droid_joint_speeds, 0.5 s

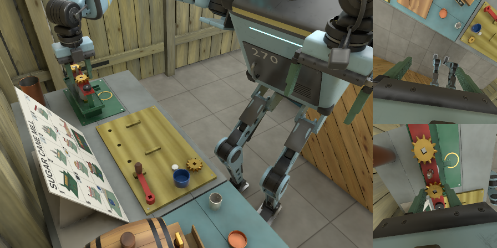R joints 143 67 -115 89 -83 83 -56, 529 -473 126, 0 0 -100, -97 24 0, 47. L joints 150 50 -82 121 120 -104 77, 386 206 316, 0 0 -100, 0 -100 0, 110. Torso joints 306. Base. Camera 876 307 641, -55 -49 -67, -68 73 2

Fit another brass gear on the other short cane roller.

[-0.02, 0.00, 0.00, 0.00, -0.01, -0.02, 0.00, 0.45, 0.00, 0.00, 0.00, 0.00, 0.00, 0.00, 0.00, 0.00, 0.000, 0.000, 0.000, 0.000]
